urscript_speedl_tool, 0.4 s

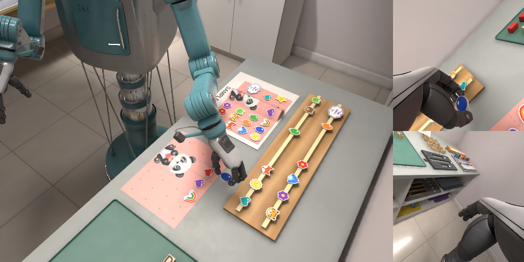R -541 610 666, 0 100 0, -32 0 -95, 96, tips 15 -12 123, 21 106 124, 4 106 125. L 81 706 485, 0 100 0, -76 0 65, 32, tips 15 -23 124, 21 -70 125, 4 -69 125. Base. Camera 781, 0 73 68, 100 0 0

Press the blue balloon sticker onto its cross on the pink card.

speedl(in_tool([0.000, 0.000, 0.000, 0.00, 0.00, 0.00]), a=5) # right
rq_move(0) # right
set_thumb([0.000, 0.000, 0.000]) # right
set_index([0.000, 0.000, 0.000]) # right
set_middle([0.000, 0.000, 0.000]) # right
speedl(in_tool([0.225, 0.107, 0.086, 0.00, -0.01, -0.01]), a=5) # left
rq_move(210) # left
set_thumb([0.000, 0.000, 0.000]) # left
set_index([0.000, 0.000, 0.000]) # left
set_middle([0.000, 0.000, 0.000]) # left
set_base([0.000, 0.000, 0.000])
